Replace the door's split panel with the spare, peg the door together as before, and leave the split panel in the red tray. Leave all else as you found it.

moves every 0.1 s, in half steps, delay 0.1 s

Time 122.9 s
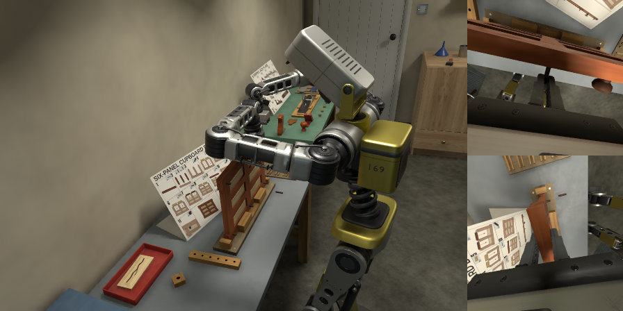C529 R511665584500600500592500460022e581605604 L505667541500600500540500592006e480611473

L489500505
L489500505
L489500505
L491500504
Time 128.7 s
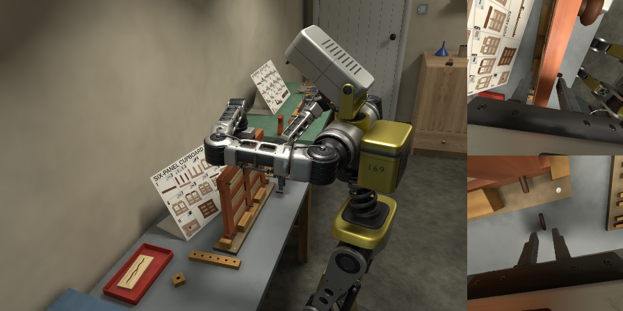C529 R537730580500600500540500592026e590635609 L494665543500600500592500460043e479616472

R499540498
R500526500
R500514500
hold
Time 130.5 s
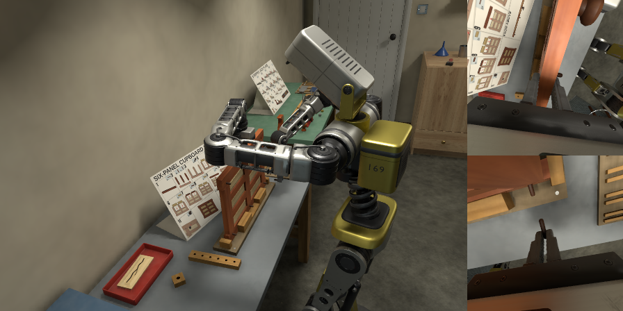C529 R535717580499600500541500591007e592630610 L494665543500600500592500460022e479616472

R483400507
R483402507 L500500500500500500490
R478402507499498498500 L500500500500500500490
R477404508 L500500500500500500490
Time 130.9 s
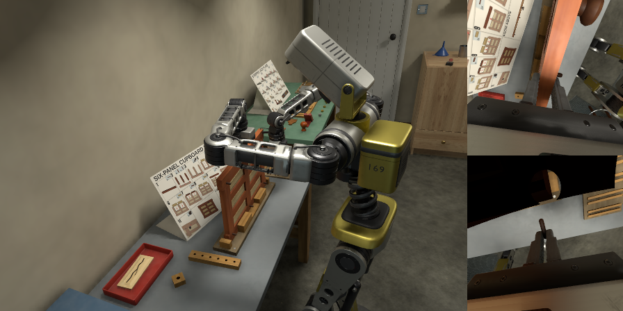C529 R532695582499600500541500591007e594619611 L494665543500600500592500460022e479616472

R476404507
R478408507
R482424505500498500500
R486446504e493472493
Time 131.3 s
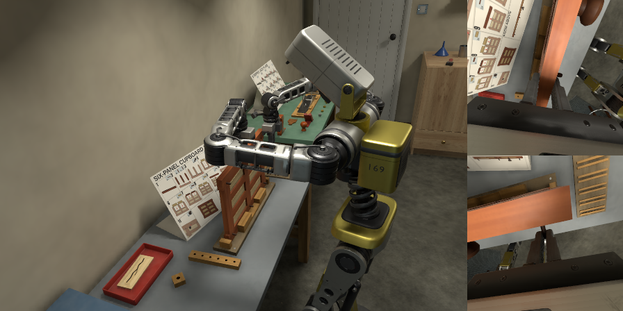C529 R527674583500600500540500592007e593610610 L494665543500600500592500460022e479616472

R492472503
R497492502
hold
R500500500
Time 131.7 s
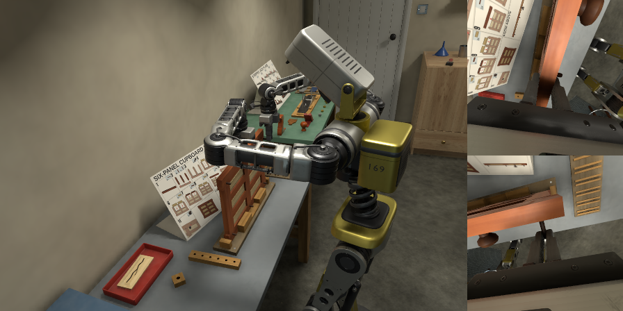C529 R525667584500600500539500592007e592607609 L494665543500600500592500460022e479616472

R500500500
R497500502
R491502504
R489502505
R489500505
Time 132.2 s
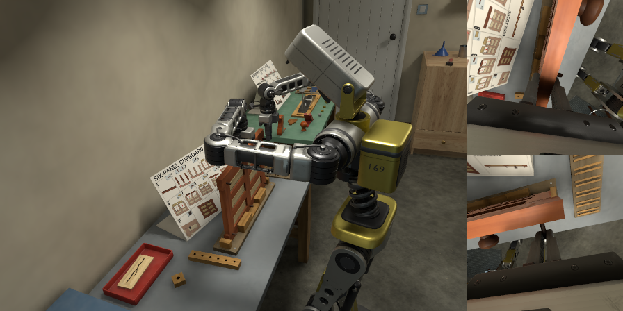C529 R524667584500600500539500592007e592607609 L494665543500600500592500460022e479616472

R491500504
R489500505
R489500505
R489500505501500502500
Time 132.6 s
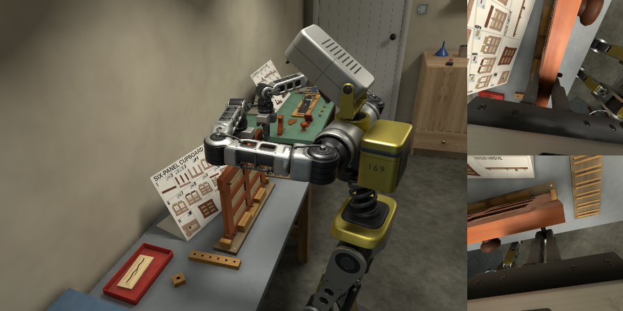C529 R522667585500600500539500592007e590607608 L493665543500600501592500462022e478616472

R487500506
R486500507
R483500507
R481500508
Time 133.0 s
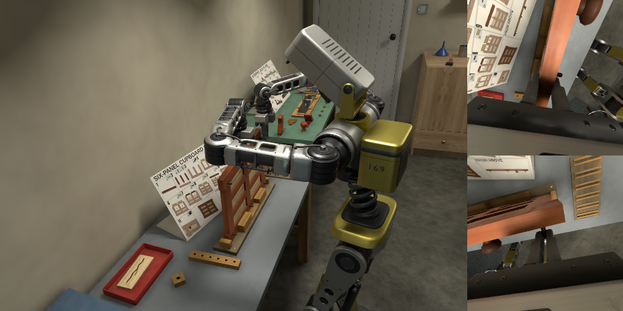C529 R521667586501600500539500592007e589607608 L493665543500600500593500463022e479616472

R502500499501500502500 L500500500500500500500
hold
hold
hold
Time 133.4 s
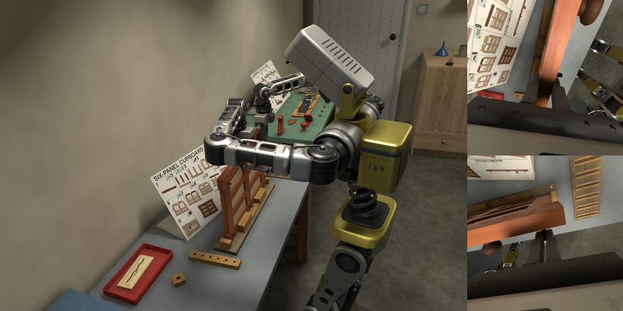C529 R520667586501600500539500592007e589607608 L493665543500600500593500463022e479616472

hold
hold
R506500498501500502500 L500500500500500500500
R512500497
R514500496 L503500501500502500500
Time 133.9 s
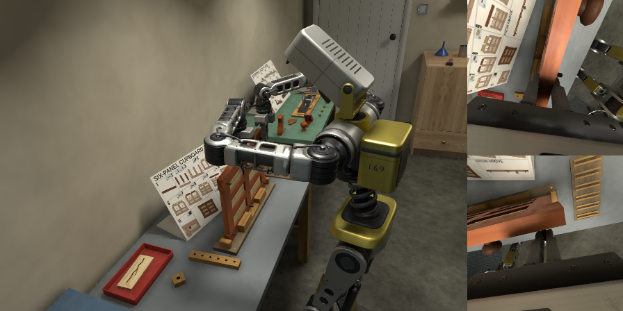C529 R521667586500600500539500592007e589607608 L493665543500600500593500462022e479616472

R512500497500502500500 L504500499
R508500497 L504500499500502500500
L503500501500502500500
hold
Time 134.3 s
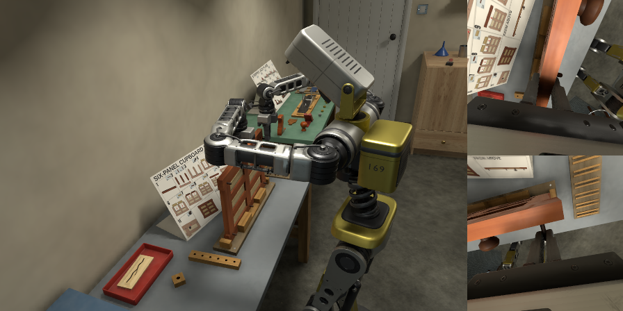C529 R523667585500600501540500592007e591607609 L493665543500600500592500462022e479616472

L500500500
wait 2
R497500499
R494500502
R492500503
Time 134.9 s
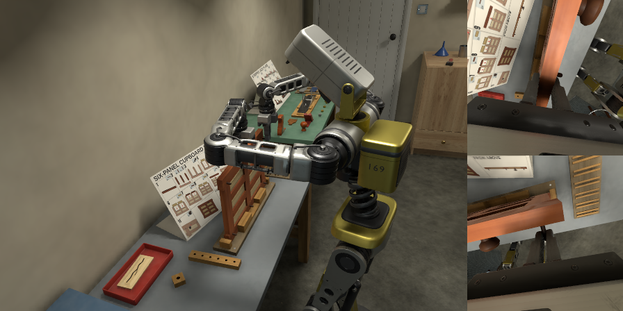C529 R523667585500600500540500592007e591607609 L494665543500600500592500461022e479616472

R492500503
R492500503
R492500503
R495500503
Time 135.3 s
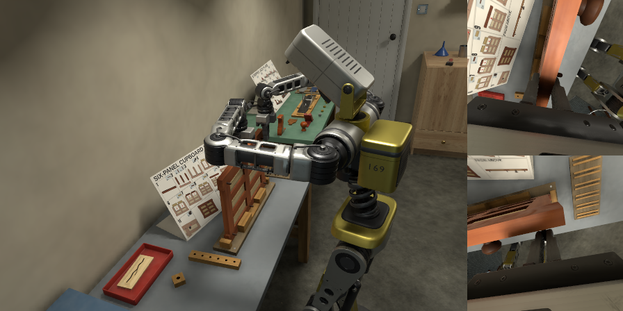C529 R521667585500600500540500592007e590607608 L493665543500600500592500461022e479616472

hold
R498500501499500503500
hold
hold
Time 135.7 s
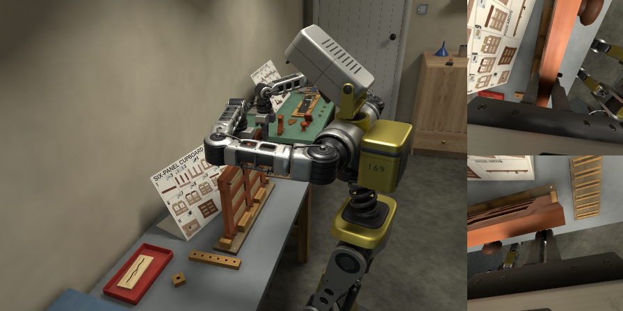C529 R521667586500600500540500592007e590607608 L493665543500600500593500462022e479616472

R502500499
R506498498
R508498497
R508500497
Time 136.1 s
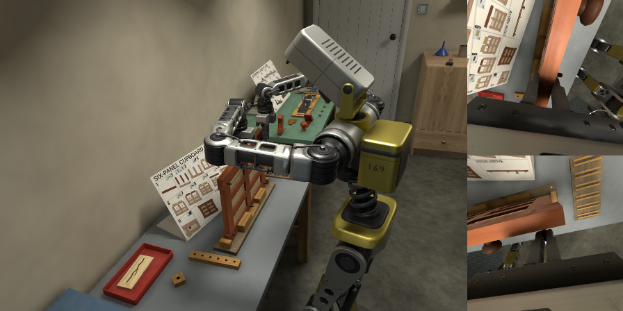C529 R522667586499600500540500592007e590607609 L493665543500600500592500461022e479616472

R505498497
R500496500
R496498501
R492500503
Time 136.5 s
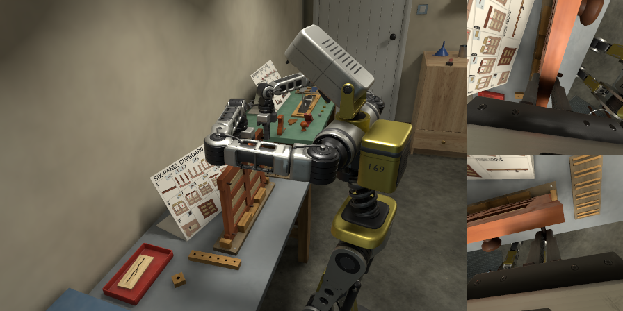C529 R522666585499600500540500592007e591607609 L494665543500600500592500461022e479616472

R491500504
R492500503
hold
R498500501
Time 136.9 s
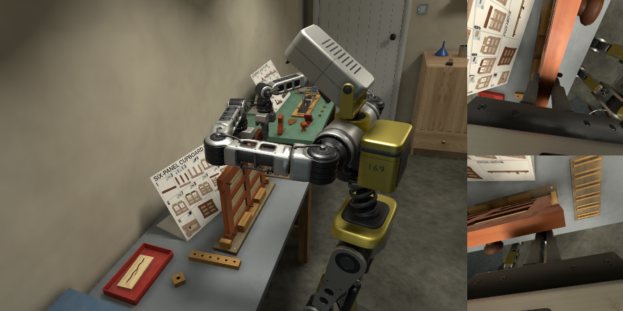C529 R521666586499600500540500592007e590607608 L493665543500600500592500461022e479616472

hold
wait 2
R497500502
R493500504
R491500504
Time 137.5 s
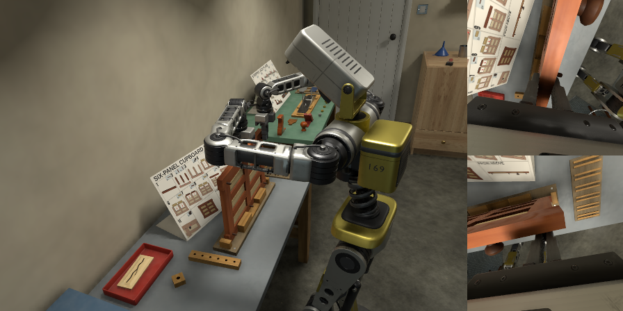C529 R520666586499600500540500592007e589607608 L493665543500600500592500461022e479616472

R491500504
R491500504
R491500504
hold
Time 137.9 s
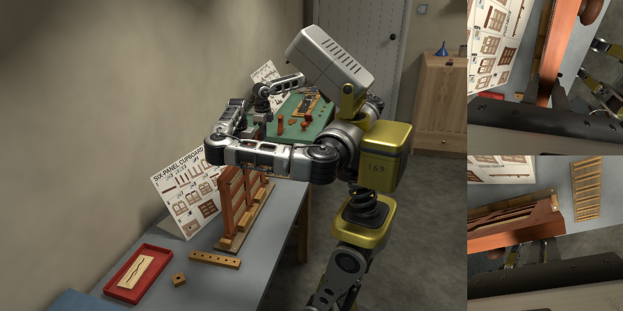C529 R518666587499600500540500592007e588607608 L493665543500600500592500461022e479616472

R497500502
hold
hold
R502500499
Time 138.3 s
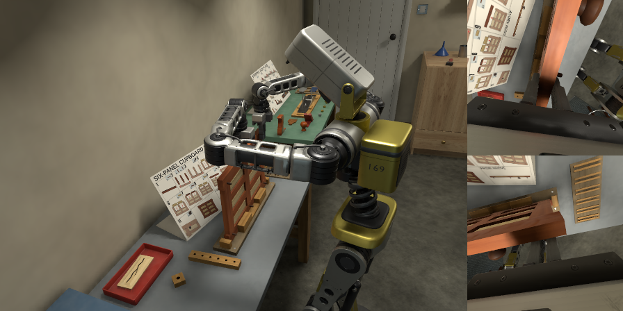C529 R517666587499600500540500592007e587608607 L493665543500600500592500462022e479616472

R506500498501500497510
hold
R502500499500500500500
hold
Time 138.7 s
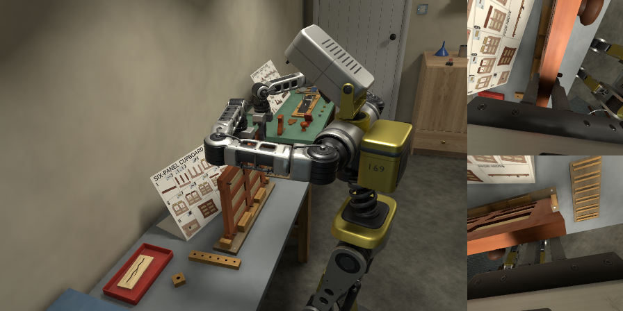C529 R518666587500600500540500592017e587607607 L493665543500600500592500461022e479616472

R502500499
R511502495
R521504491
R524504489
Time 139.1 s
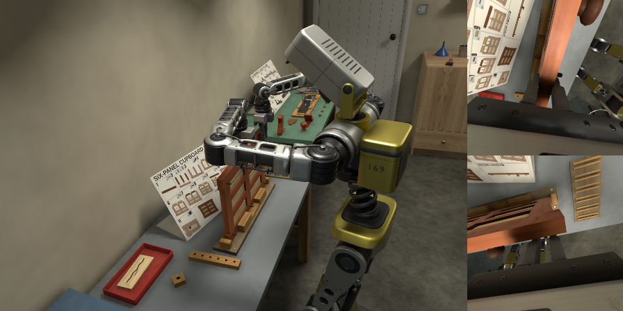C529 R520667586500600500540500592017e588607608 L493665543500600500592500461022e479616472

R521504491
R513502494
hold
hold
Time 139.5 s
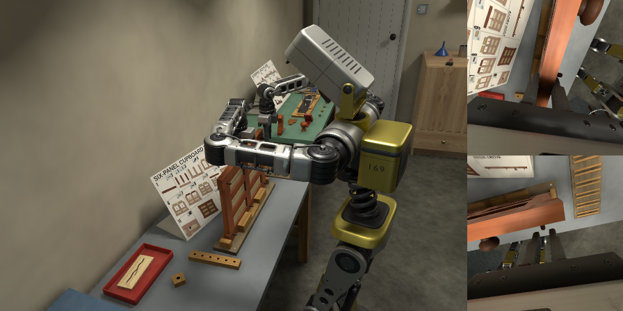C529 R523667585499600500540500592017e591608609 L494665543500600500592500461022e479616472

R500500500500500500483
hold
hold
hold
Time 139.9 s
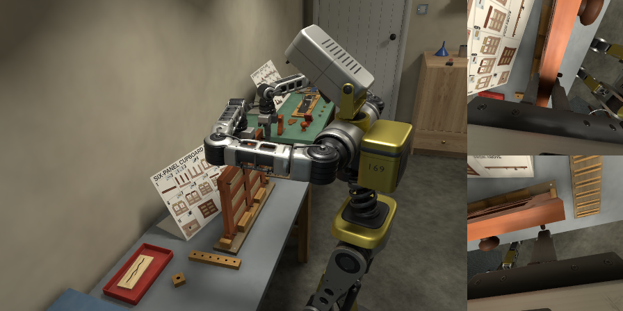C529 R523667584499600500540500592000e592608609 L493665543500600500592500461022e479616472

hold
R497500502
R495500503
R493500504
R492500503
R492500503
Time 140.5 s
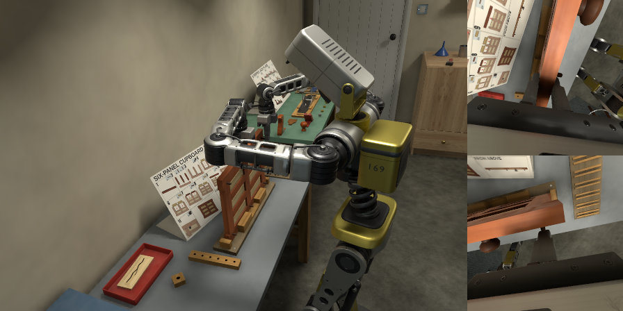C529 R523667585499600500540500592000e591608609 L493665543500600500592500461022e479616472

R494500502
hold
hold
hold
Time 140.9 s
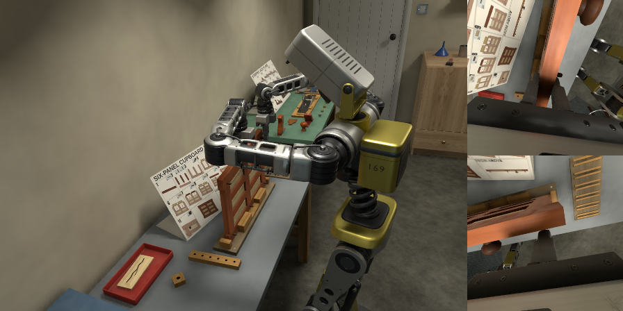C529 R521667585500600500540500592000e590608608 L493665543500600500592500462022e479616472

R497500502
hold
R500500500
R503500498
R508500497
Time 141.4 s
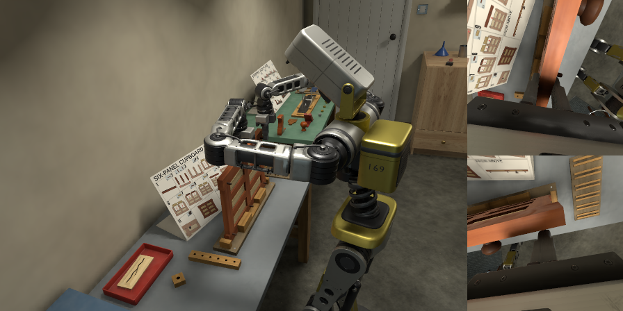C529 R521667585500600500540500592000e590608608 L493665543500600500592500462022e479616472

R508500497
hold
R502500499 L500500500500500500523
hold
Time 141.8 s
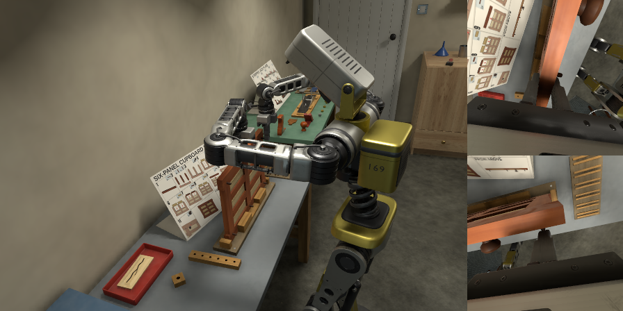C529 R522667585499600500540500592000e591608609 L494665543500600500592500461023e479616472

hold
hold
L500498500
R506496498e504492499 L500486500
R513490494500500500513e510488501 L500470500
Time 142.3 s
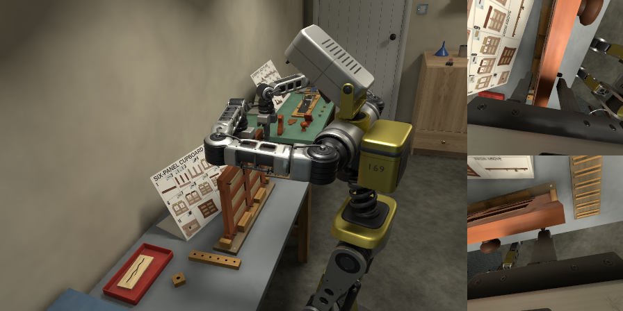C529 R523667585499600500540500592000e591608609 L494665543500600500592500461045e479616472

R521472491 L500456500
R527452490500500500519 L502446499
R532440486 L506432498
R532440486499500498507 L513420494
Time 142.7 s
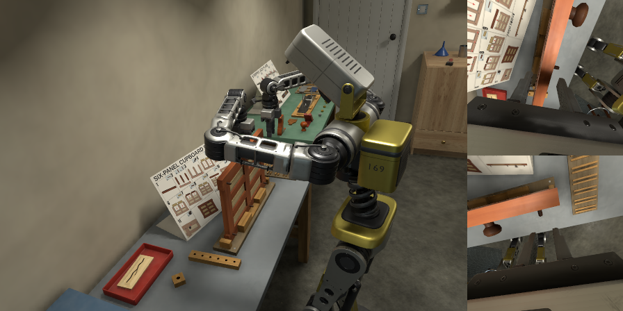C529 R527660583499600500540500592029e594605609 L494654543500600500592500461045e479612473

R526450488 L521416491e512448500
R519464492 L522422490e517436496
R511482495 L519438492e516446495
L513456494e512460497
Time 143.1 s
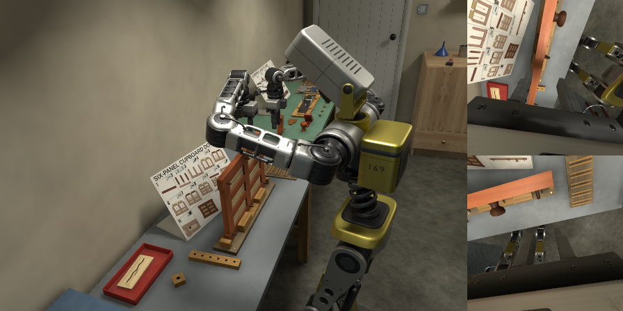C529 R533650581500600500540500592036e599601609 L498637541500600500592500461045e482601473

L505476497e507478496
L502494499
hold
hold
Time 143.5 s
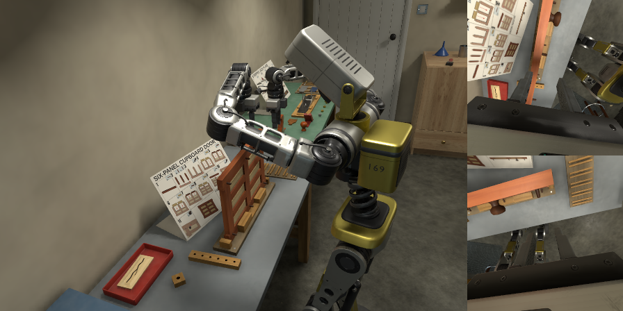C529 R533650581500600500540500592036e599600609 L499633540500600500592500461045e483595472

hold
hold
hold
hold
